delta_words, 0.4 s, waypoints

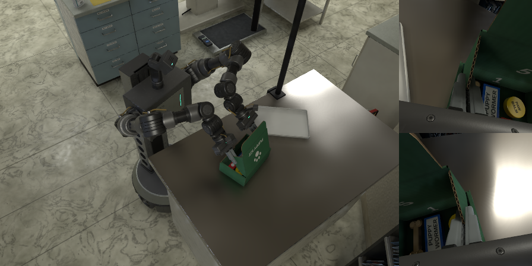R 158 1280 803, 52 70 -48, -69 1 -73, 3. L 285 1286 960, 63 63 -47, -57 -4 -82, 2. Base. Camera 1423, -1 80 60, 100 1 0

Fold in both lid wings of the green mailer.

R left 13 down 26 away 14 tipnear 10 cw 1 tipright 13 close 3 L left 10 down 34 away 14 tipnear 10 cw 4 tipright 16 close 2
